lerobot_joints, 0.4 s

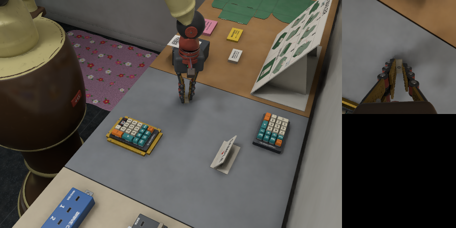R joints -15 25 46 84 0 26 -96, 551 141 25, 0 0 -100, 93 36 0, 15. Torso joints 290. Base. Camera 708 -622 779, -18 65 -74, 96 27 0
{"j1.pos": -15.2, "j2.pos": 24.8, "j3.pos": 45.7, "j4.pos": 83.8, "j5.pos": -0.2, "j6.pos": 25.6, "j7.pos": -95.6, "grip.pos": 11, "t1.pos": 290.4, "forward.pos": 0.0, "left.pos": 0.0, "turn_left.pos": 0.0}

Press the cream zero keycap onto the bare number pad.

{"j1.pos": -14.3, "j2.pos": 20.3, "j3.pos": 45.3, "j4.pos": 87.3, "j5.pos": 0.0, "j6.pos": 26.9, "j7.pos": -76.0, "grip.pos": 8, "t1.pos": 290.4, "forward.pos": -0.1, "left.pos": -0.2, "turn_left.pos": 0.0}
